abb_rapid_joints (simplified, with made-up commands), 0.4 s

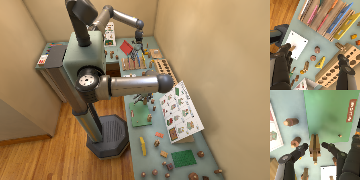R joints 92 6 -126 101 -53 -5 2, 422 -10 91, 0 2 -100, -100 -1 0, 37, tips 0 -28 145, 23 100 132, 0 26 146, -23 100 132. L joints 117 75 -128 110 -76 2 -28, 433 448 232, 0 0 -100, 87 49 0, 126, tips 0 76 145, 23 -74 147, 0 -74 147, -23 -74 147. Torso joints 840. Base. Camera 209 -639 1035, 11 62 -78, 99 -16 2
T_ROB_R: MoveAbsJ [91.9,5.9,-126.0,101.1,-53.3,-4.9,2.5], v10, fine, tool0;
T_ROB_R: g_MoveTo 36.8;
T_ROB_R: Set_thumb [0.0,-28.2,144.8];
T_ROB_R: Set_index [23.0,99.8,131.6];
T_ROB_R: Set_middle [0.0,26.3,146.4];
T_ROB_R: Set_ring [-23.0,99.9,131.6];
T_ROB_L: MoveAbsJ [116.9,75.1,-128.0,110.4,-76.3,2.0,-27.6], v10, fine, tool0;
T_ROB_L: g_MoveTo 126.1;
T_ROB_L: Set_thumb [0.0,75.7,144.9];
T_ROB_L: Set_index [23.0,-74.0,146.6];
T_ROB_L: Set_middle [0.0,-74.0,146.6];
T_ROB_L: Set_ring [-23.0,-74.0,146.6];
Set_torso [839.8];
Set_base [0.0,0.0,0.0];

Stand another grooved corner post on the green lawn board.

T_ROB_R: MoveAbsJ [98.1,11.5,-121.8,109.0,-57.8,-2.3,8.6], v200, fine, tool0;
T_ROB_R: g_MoveTo 37.3;
T_ROB_R: Set_thumb [0.0,-29.1,144.7];
T_ROB_R: Set_index [23.0,102.7,129.0];
T_ROB_R: Set_middle [0.0,27.0,146.3];
T_ROB_R: Set_ring [-23.0,102.7,129.1];
T_ROB_L: MoveAbsJ [117.0,75.1,-127.9,110.5,-76.3,1.9,-27.4], v10, fine, tool0;
T_ROB_L: Set_thumb [0.0,75.8,144.8];
T_ROB_L: Set_index [23.0,-74.1,146.5];
T_ROB_L: Set_middle [0.0,-74.1,146.5];
T_ROB_L: Set_ring [-23.0,-74.1,146.5];
Set_base [0.1,0.0,0.0];
